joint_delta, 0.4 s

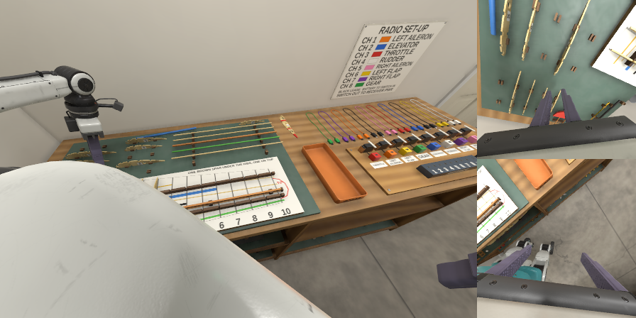R joints 131 60 -98 129 -57 98 -109, 296 -225 269, 0 0 -100, 0 -100 0, 128. L joints 76 109 -88 93 85 -97 -28, 161 659 82, -34 6 -94, -21 -98 1, 25. Torso joints 397. Base. Head 34 49. Camera 134 44 504, 55 37 -75, 56 -83 0

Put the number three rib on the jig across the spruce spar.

R500499500500500500500500 L500476486375445572239500 B500500500
